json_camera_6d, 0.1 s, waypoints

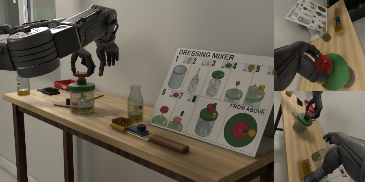R -105 -64 1178, 0 95 30, 5 -30 95, 81, tips 13 -25 94, 17 104 95, 3 104 96, -11 105 93, -24 99 76. L -213 -69 1438, 0 98 19, -95 -6 31, 45, tips 12 -9 104, 20 -67 105, 4 -67 105, -8 -36 47, -18 -35 43. Base. Camera 394, 1 -98 -21
{"right": {"position": [-0.105, -0.064, 1.178], "rotation": [-0.999, -0.013, 0.048, 0.050, -0.302, 0.952], "gripper": 0.081, "thumb": [0.013, -0.025, 0.094], "index": [0.017, 0.104, 0.095], "middle": [0.003, 0.104, 0.096], "ring": [-0.011, 0.105, 0.093], "little": [-0.024, 0.099, 0.076]}, "left": {"position": [-0.213, -0.069, 1.438], "rotation": [-0.312, 0.182, -0.933, -0.950, -0.059, 0.306], "gripper": 0.045, "thumb": [0.012, -0.009, 0.104], "index": [0.020, -0.067, 0.105], "middle": [0.004, -0.067, 0.105], "ring": [-0.008, -0.036, 0.047], "little": [-0.018, -0.035, 0.043]}, "base": [0.000, 0.000, 0.000]}

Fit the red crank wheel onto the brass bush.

{"right": {"position": [-0.104, -0.064, 1.178], "rotation": [-0.998, -0.011, 0.055, 0.056, -0.298, 0.953], "gripper": 0.081, "thumb": [0.013, -0.025, 0.094], "index": [0.018, 0.104, 0.095], "middle": [0.003, 0.104, 0.096], "ring": [-0.011, 0.105, 0.093], "little": [-0.024, 0.100, 0.075]}, "left": {"position": [-0.213, -0.055, 1.441], "rotation": [-0.313, 0.179, -0.933, -0.950, -0.066, 0.306], "gripper": 0.031, "thumb": [0.015, -0.043, 0.096], "index": [0.018, -0.048, 0.101], "middle": [0.005, -0.051, 0.101], "ring": [-0.008, -0.036, 0.047], "little": [-0.018, -0.035, 0.043]}, "base": [0.000, 0.000, 0.000]}
